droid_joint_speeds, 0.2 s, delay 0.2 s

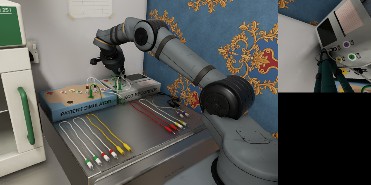R joints 32 -41 59 52 -66 60 96, 824 -166 84, 48 -54 -69, -88 -33 -35, 20. Torso joints 698. Camera -55 392 451, 72 -56 -41, -60 -80 5

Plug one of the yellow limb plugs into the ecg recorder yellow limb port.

[-0.19, 0.18, -0.59, 0.24, 0.72, 0.46, -1.23, 0.84, 0.000]
